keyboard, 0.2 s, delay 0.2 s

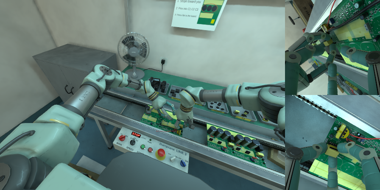R 251 580 357, 8 100 -5, -91 9 41, 19, tips 0 -19 146, 15 10 146, -13 8 146. L 189 548 398, 67 58 -46, -54 81 24, 36, tips 0 26 146, 23 -13 147, -23 -13 147. Base. Head 22 42. Camera 680, 2 68 73, 100 -3 0

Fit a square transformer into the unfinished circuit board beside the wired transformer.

R> f3 x14 L> x1
